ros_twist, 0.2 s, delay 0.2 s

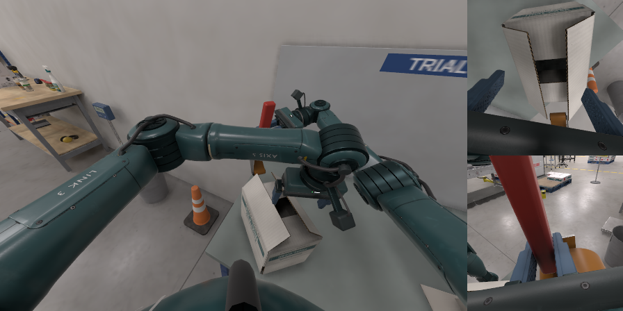R 586 -70 399, -26 93 -25, 94 30 16, 22. L 367 -152 320, 24 -1 -97, 7 100 0, 106. Base. Camera 116 4 662, 79 3 -62, 4 -100 0

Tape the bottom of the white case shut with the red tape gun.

right_twist: {linear: {x: 0.000, y: 0.000, z: 0.000}, angular: {x: 0.00, y: 0.00, z: 0.00}}
right_gripper: {position: 0.000}
left_twist: {linear: {x: -0.013, y: -0.001, z: -0.141}, angular: {x: 0.00, y: 0.00, z: -0.02}}
left_gripper: {position: 0.106}
cmd_vel: {linear: {x: 0.000, y: 0.000}, angular: {z: 0.00}}
